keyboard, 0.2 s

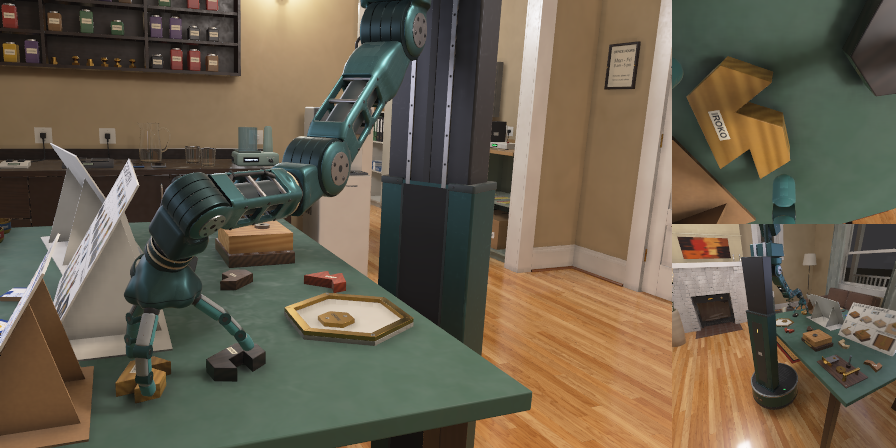R -223 355 741, 0 100 0, 80 0 -60, 148, tips 0 -79 153, 98 56 135, -50 29 153. Base. Camera 386, 1 20 98, 100 -3 0

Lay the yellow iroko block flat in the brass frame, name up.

> f5
